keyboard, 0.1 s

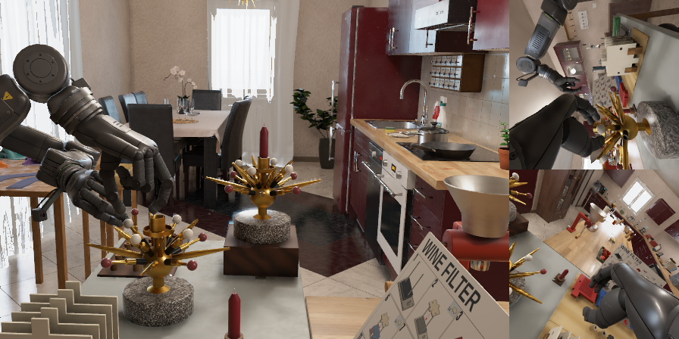R -168 209 750, 9 100 0, 100 -9 1, 35, tips 15 22 124, 24 73 125, 6 71 125, -10 40 66, -22 39 59. L -254 304 987, 88 46 -14, -2 32 95, 27, tips 15 -25 125, 24 -68 126, 6 -68 126, -10 -41 60, -22 -40 55. Base. Camera 1391, 0 20 98, 100 -2 0

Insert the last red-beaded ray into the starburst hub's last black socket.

R> x5 thumb 0 2 0 index 0 -3 0 middle 0 -3 0 L> a8 r3 w13 little 0 0 1
